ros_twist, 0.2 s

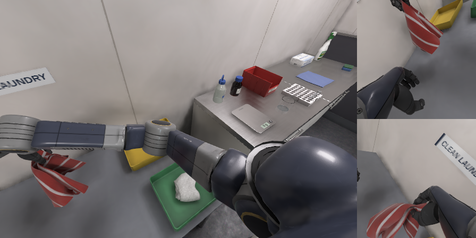R 547 207 282, 8 4 -100, 89 45 9, 1, tips 17 41 123, 21 57 125, 4 58 125, -12 54 122, -27 55 109. L 433 444 132, 0 0 -100, -84 55 0, 40, tips 14 -19 124, 21 -74 125, 4 -74 125, -13 -75 122, -28 -77 109. Base. Head -32 44. Camera 103 -41 707, 60 -38 -70, -53 -85 0

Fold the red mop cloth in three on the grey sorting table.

right_twist: {linear: {x: 0.000, y: 0.000, z: 0.000}, angular: {x: 0.00, y: 0.00, z: 0.00}}
right_gripper: {position: 0.000}
right_thumb: {thumb_x: 0.000, thumb_y: 0.000, thumb_z: 0.000}
right_index: {index_x: 0.000, index_y: 0.000, index_z: 0.000}
right_middle: {middle_x: 0.000, middle_y: 0.000, middle_z: 0.000}
right_ring: {ring_x: 0.000, ring_y: 0.000, ring_z: 0.000}
right_little: {little_x: 0.000, little_y: 0.000, little_z: 0.000}
left_twist: {linear: {x: 0.000, y: 0.000, z: 0.000}, angular: {x: 0.00, y: 0.00, z: 0.00}}
left_gripper: {position: 0.040}
left_thumb: {thumb_x: 0.000, thumb_y: 0.000, thumb_z: 0.000}
left_index: {index_x: 0.000, index_y: 0.000, index_z: 0.000}
left_middle: {middle_x: 0.000, middle_y: 0.000, middle_z: 0.000}
left_ring: {ring_x: 0.000, ring_y: 0.000, ring_z: 0.000}
left_little: {little_x: 0.000, little_y: 0.000, little_z: 0.000}
cmd_vel: {linear: {x: 0.000, y: 0.000}, angular: {z: 0.00}}
head: {pan: 0.00, tilt: 0.00}
